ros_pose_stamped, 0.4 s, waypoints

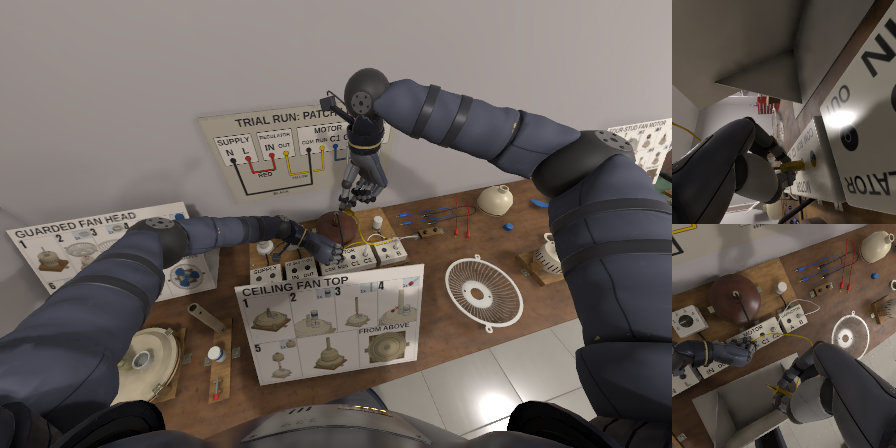R 481 -21 356, -45 42 -79, 48 -63 -61, 0, tips 14 38 124, 16 59 125, 6 45 63, -11 43 56, -22 42 51. L 528 -13 72, 35 -68 -65, 82 56 -14, 0, tips 15 -38 123, 16 -58 126, 6 -45 63, -10 -43 56, -22 -41 51. Base. Head 0 50. Camera 125 1 714, 65 0 -76, 0 -100 0
right_pose: {position: {x: 0.4813, y: -0.0209, z: 0.3563}, orientation: {x: -0.891, y: -0.316, z: 0.148, w: 0.291}}
right_gripper: {position: 0.0000}
right_thumb: {thumb_x: 0.0143, thumb_y: 0.0376, thumb_z: 0.1243}
right_index: {index_x: 0.0156, index_y: 0.0595, index_z: 0.1253}
right_middle: {middle_x: 0.0064, middle_y: 0.0450, middle_z: 0.0628}
right_ring: {ring_x: -0.0105, ring_y: 0.0426, ring_z: 0.0558}
right_little: {little_x: -0.0219, little_y: 0.0417, little_z: 0.0512}
left_pose: {position: {x: 0.5280, y: -0.0128, z: 0.0718}, orientation: {x: 0.396, y: 0.817, z: -0.250, w: 0.337}}
left_gripper: {position: 0.0000}
left_thumb: {thumb_x: 0.0152, thumb_y: -0.0380, thumb_z: 0.1227}
left_index: {index_x: 0.0156, index_y: -0.0583, index_z: 0.1264}
left_middle: {middle_x: 0.0064, middle_y: -0.0448, middle_z: 0.0625}
left_ring: {ring_x: -0.0098, ring_y: -0.0431, ring_z: 0.0558}
left_little: {little_x: -0.0217, little_y: -0.0415, little_z: 0.0509}
base: {forward: 0.0000, left: 0.0000, turn_left: 0.000}
head: {pan: 0.001, tilt: 0.871}

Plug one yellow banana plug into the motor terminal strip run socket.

right_pose: {position: {x: 0.4828, y: -0.0213, z: 0.3558}, orientation: {x: -0.889, y: -0.318, z: 0.149, w: 0.293}}
right_thumb: {thumb_x: 0.0162, thumb_y: 0.0546, thumb_z: 0.1183}
right_index: {index_x: 0.0187, index_y: 0.0431, index_z: 0.1191}
right_middle: {middle_x: 0.0064, middle_y: 0.0451, middle_z: 0.0628}
right_ring: {ring_x: -0.0108, ring_y: 0.0429, ring_z: 0.0554}
right_little: {little_x: -0.0215, little_y: 0.0416, little_z: 0.0512}
left_pose: {position: {x: 0.5240, y: -0.0141, z: 0.0637}, orientation: {x: 0.395, y: 0.818, z: -0.253, w: 0.333}}
left_gripper: {position: 0.0005}
left_thumb: {thumb_x: 0.0212, thumb_y: -0.0688, thumb_z: 0.1071}
left_index: {index_x: 0.0256, index_y: -0.0139, index_z: 0.0980}
left_middle: {middle_x: 0.0063, middle_y: -0.0442, middle_z: 0.0630}
left_ring: {ring_x: -0.0099, ring_y: -0.0432, ring_z: 0.0554}
left_little: {little_x: -0.0210, little_y: -0.0408, little_z: 0.0523}
head: {pan: 0.001, tilt: 0.870}
